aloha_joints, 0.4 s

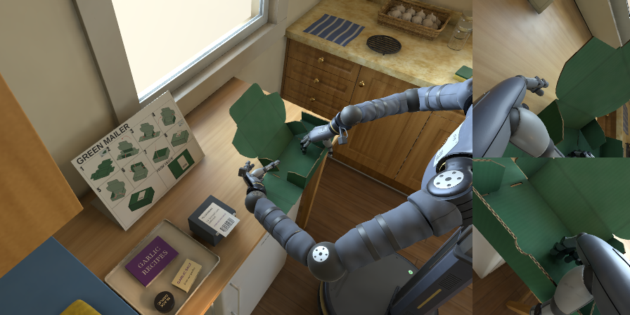R joints 41 28 -63 107 28 -78 44, 489 -54 913, -10 -4 -99, 93 35 -11, 85, tips 15 -4 124, 21 97 125, 4 97 125, -13 98 122, -27 96 107. L joints 46 47 -68 74 141 -31 31, 611 160 971, 1 -100 -6, -80 -4 59, 96, tips 18 28 116, 23 -117 119, 4 -111 125, -10 -40 66, -23 -39 59. Torso joints 797. Base. Camera 210 882 1957, 38 -53 -76, -81 -58 0
[0.808, 0.827, -1.187, 1.284, 2.458, -0.543, 0.545, 1.00, 0.018, 0.028, 0.116, 0.023, -0.117, 0.119, 0.004, -0.111, 0.125, -0.010, -0.040, 0.066, -0.023, -0.039, 0.059, 0.708, 0.494, -1.093, 1.865, 0.485, -1.359, 0.769, 0.89, 0.015, -0.004, 0.124, 0.021, 0.097, 0.125, 0.004, 0.097, 0.125, -0.013, 0.098, 0.122, -0.027, 0.096, 0.107, 0.797, 0.000, 0.000, 0.000]

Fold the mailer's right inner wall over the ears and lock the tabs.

[0.814, 0.816, -1.192, 1.273, 2.454, -0.542, 0.551, 1.00, 0.017, 0.032, 0.114, 0.023, -0.117, 0.119, 0.004, -0.111, 0.125, -0.010, -0.040, 0.066, -0.022, -0.039, 0.060, 0.710, 0.487, -1.095, 1.834, 0.507, -1.358, 0.756, 0.92, 0.015, -0.003, 0.124, 0.021, 0.096, 0.125, 0.004, 0.104, 0.126, -0.013, 0.096, 0.122, -0.028, 0.096, 0.106, 0.797, 0.000, 0.000, 0.000]
